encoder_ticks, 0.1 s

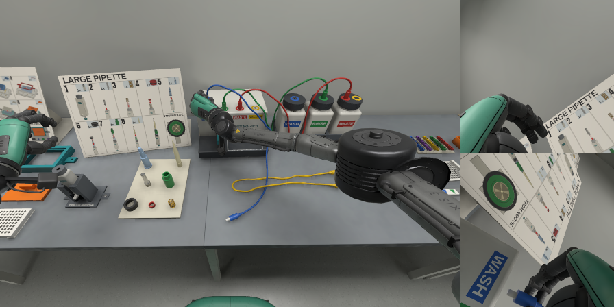R joints 75 6 -99 55 -46 -28 47, 720 86 197, 99 -12 -8, 12 99 7, 8, tips 15 33 125, 24 57 126, 7 55 125, -10 43 56, -22 42 51. L joints 18 108 -54 125 -49 -57 146, 474 453 254, 81 17 -57, -56 -11 -82, 23, tips 15 -28 124, 24 -65 125, 7 -66 125, -10 -41 66, -22 -40 59. Torso joints 309. Base. Head 0 43. Camera 110 0 565, 68 0 -73, 0 -100 0
2902,2115,923,2678,1524,1727,2579,8,15,33,125,24,57,126,7,55,125,-10,43,56,-22,42,51,2250,3281,1430,3472,1490,1403,3708,23,15,-28,124,24,-65,125,7,-66,125,-10,-41,66,-22,-40,59,309,0,0,2048,2049,2541

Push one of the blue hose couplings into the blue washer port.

2891,2110,928,2665,1499,1728,2603,0,17,54,118,21,45,122,6,46,121,-10,43,56,-22,42,51,2250,3281,1430,3472,1490,1404,3708,23,15,-28,124,24,-65,126,7,-66,125,-10,-41,66,-21,-39,59,309,0,0,2048,2049,2540
